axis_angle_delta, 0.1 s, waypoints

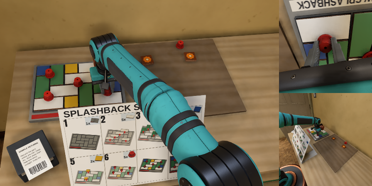R 724 102 47, 0 0 -100, 4 100 0, 25. Base. Camera 111 231 884, 54 -24 -81, -32 -95 6

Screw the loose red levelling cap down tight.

position: 0.0 0.0 0.0; rotation: 0.91 -0.15 0.37 0.2; gripper: 1.6
base: 0.0 0.0 0.0
